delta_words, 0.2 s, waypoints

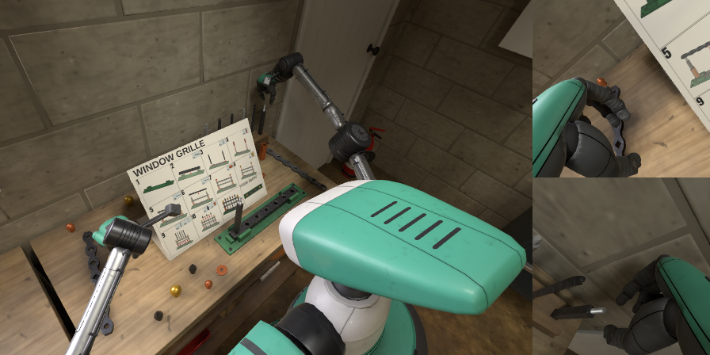R 89 581 998, 19 97 15, -74 4 68, 14, tips 15 26 125, 15 68 126, 7 44 74, -10 40 66, -21 39 59. L -244 662 361, 0 100 1, 71 1 -71, 40, tips 15 -20 124, 24 -74 126, 6 -74 126, -10 -40 66, -21 -39 60. Base. Camera 815, 11 71 69, 99 -15 0

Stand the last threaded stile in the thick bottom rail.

R left 2 down 5 away 3 tipaway 1 cw 1 close 1t500500500i500500500m500500500r500500500l500500500 L right 0 close 1t500500500i500499500m500499500r500500500l500501500 B500500500
